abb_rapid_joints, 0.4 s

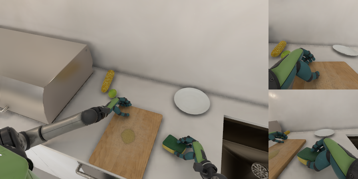R joints 37 19 -32 77 89 -54 -7, 598 5 44, -25 75 -62, 84 48 25, 39, tips 16 17 125, 21 68 125, 4 74 126, -13 71 122, -28 67 109. L joints -8 40 -4 121 0 -46 91, 537 320 44, 64 -38 -66, -68 -69 -26, 42, tips 15 -18 124, 21 -75 125, 4 -76 125, -13 -76 121, -27 -78 109. Camera 232 -200 814, 39 58 -72, 81 -59 -4
T_ROB_R: MoveAbsJ [36.8,18.5,-32.2,76.6,88.7,-54.4,-7.3], vmax, fine, tool0;
T_ROB_R: g_MoveTo 38.7;
T_ROB_R: Set_thumb [16.1,17.3,124.7];
T_ROB_R: Set_index [20.9,67.6,125.3];
T_ROB_R: Set_middle [3.7,74.3,125.9];
T_ROB_R: Set_ring [-12.6,70.6,122.1];
T_ROB_R: Set_little [-27.7,67.5,109.3];
T_ROB_L: MoveAbsJ [-7.8,39.8,-4.2,121.4,0.2,-46.3,91.2], vmax, fine, tool0;
T_ROB_L: g_MoveTo 41.9;
T_ROB_L: Set_thumb [15.0,-18.5,124.3];
T_ROB_L: Set_index [21.0,-74.9,125.2];
T_ROB_L: Set_middle [4.1,-75.9,124.9];
T_ROB_L: Set_ring [-12.6,-75.6,121.5];
T_ROB_L: Set_little [-27.3,-77.9,109.0];

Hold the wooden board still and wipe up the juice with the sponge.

T_ROB_R: MoveAbsJ [37.6,17.9,-36.5,90.0,73.9,-49.5,15.1], vmax, fine, tool0;
T_ROB_R: g_MoveTo 24.0;
T_ROB_R: Set_thumb [14.8,22.1,124.2];
T_ROB_R: Set_index [20.9,67.8,125.3];
T_ROB_R: Set_middle [4.0,71.1,124.4];
T_ROB_R: Set_ring [-12.4,69.9,121.8];
T_ROB_R: Set_little [-27.6,67.3,109.3];
T_ROB_L: MoveAbsJ [-7.9,39.7,-4.3,120.8,0.8,-46.2,91.4], vmax, fine, tool0;
T_ROB_L: g_MoveTo 41.7;
T_ROB_L: Set_thumb [14.6,-18.6,124.3];
T_ROB_L: Set_index [21.0,-75.1,125.2];
T_ROB_L: Set_middle [4.1,-76.4,124.2];
T_ROB_L: Set_ring [-14.2,-75.3,122.2];
T_ROB_L: Set_little [-32.3,-76.0,109.9];
